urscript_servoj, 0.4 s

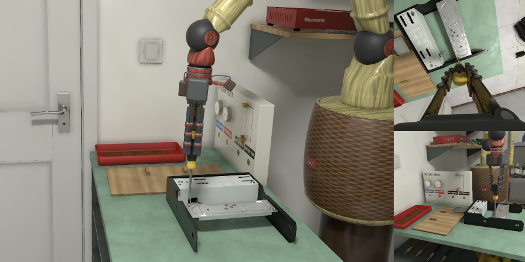R joints -14 23 32 80 1 41 31, 643 160 231, 4 2 -100, 29 96 3, 31. Torso joints 411. Camera 976 1344 620, -27 -92 -27, -96 26 5
servoj([-0.2514, 0.4069, 0.5650, 1.4001, 0.0092, 0.7178, 0.5380])
rq_move(196)
set_torso([0.411])

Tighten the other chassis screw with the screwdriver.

servoj([-0.2692, 0.4216, 0.5637, 1.3850, -0.0515, 0.7376, 1.5434])
rq_move(213)
